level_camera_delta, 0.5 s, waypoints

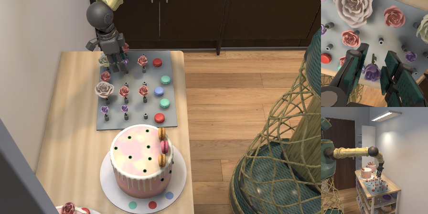R -157 1000 949, 18 98 0, -6 1 100, 32. Camera 1169, 0 80 60, 100 0 0

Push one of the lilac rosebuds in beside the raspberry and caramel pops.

R547436324500502503499
